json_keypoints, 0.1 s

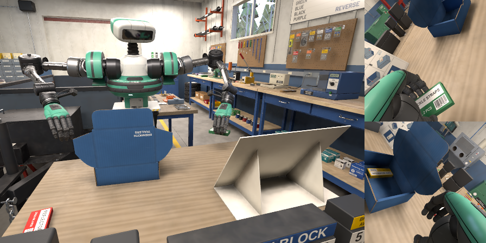R 426 -279 967, 13 9 -99, 83 54 16, 39, tips 15 20 124, 21 74 125, 4 74 125, -13 74 122, -28 77 109. L 365 401 920, 0 1 -100, -75 66 1, 45, tips 16 -16 124, 21 -77 125, 4 -76 125, -12 -76 121, -28 -90 109. Base. Camera 1259 -1 1252, -93 22 -29, 23 97 0
{"right": {"points": [411.1, -289.9, 1085.8, 401.6, -294.8, 962.6, 450.9, -262.9, 971.9], "thumb": [14.7, 19.6, 124.5], "index": [20.6, 73.9, 124.9], "middle": [4.1, 74.0, 125.1], "ring": [-12.5, 74.3, 122.0], "little": [-27.9, 76.8, 109.1]}, "left": {"points": [365.1, 400.3, 1039.7, 340.2, 422.7, 919.9, 389.3, 379.7, 919.5], "thumb": [15.5, -16.2, 124.4], "index": [21.2, -76.6, 125.2], "middle": [3.6, -76.4, 125.4], "ring": [-12.5, -76.2, 121.3], "little": [-27.7, -90.2, 108.9]}, "base": [0.0, 0.0, 0.000]}

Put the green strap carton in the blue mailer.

{"right": {"points": [410.9, -290.4, 1085.7, 401.4, -295.1, 962.5, 450.7, -263.3, 971.8], "thumb": [14.8, 19.9, 124.5], "index": [20.6, 73.5, 124.9], "middle": [4.1, 73.6, 125.1], "ring": [-12.5, 74.4, 121.9], "little": [-27.9, 76.4, 109.1]}, "left": {"points": [374.3, 344.9, 1043.4, 356.7, 363.8, 923.5, 390.5, 325.9, 923.3], "thumb": [14.6, -29.3, 122.4], "index": [21.2, -69.8, 124.2], "middle": [3.8, -71.8, 124.4], "ring": [-12.3, -75.1, 121.8], "little": [-27.7, -90.3, 109.0]}}
